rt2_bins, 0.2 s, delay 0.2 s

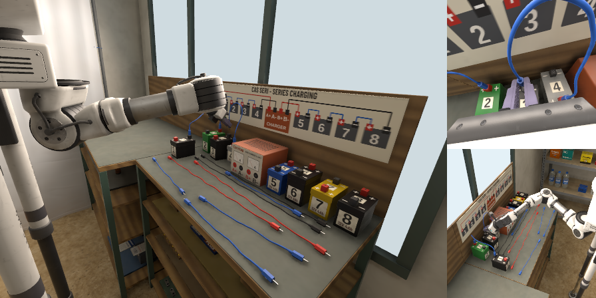R 898 166 177, 77 2 -63, 3 -100 0, 12. Base. Camera 236 -636 410, 59 74 -33, 79 -61 4

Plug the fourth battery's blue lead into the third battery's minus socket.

0 128 128 128 129 139 128 254 128 128 128
